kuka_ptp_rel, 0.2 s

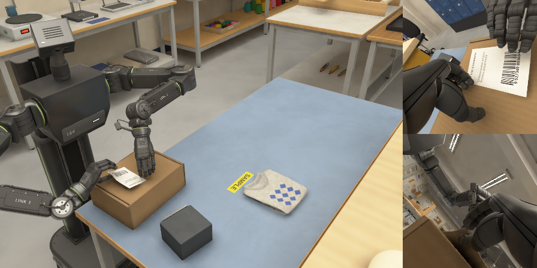R joints 90 64 -120 113 28 55 31, 400 -92 140, 11 91 -40, -18 41 89, 16, tips 13 23 104, 18 53 105, 4 52 106, -10 53 102, -23 55 92. L joints 96 32 -92 118 68 -64 54, 461 -10 122, -4 -1 -100, -79 62 2, 43, tips 12 -11 104, 18 -68 105, 3 -67 105, -11 -68 102, -23 -70 91. Torso joints 618. Base. Camera 1257 -591 882, -56 63 -55, 77 64 -4

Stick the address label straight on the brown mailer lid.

R: PTP_REL {A1 1.12, A2 1.41, A3 -0.08, A4 -0.24, A5 -1.01, A6 1.05, A7 1.99}
R: GRIP(16.1)
L: GRIP(43.2)
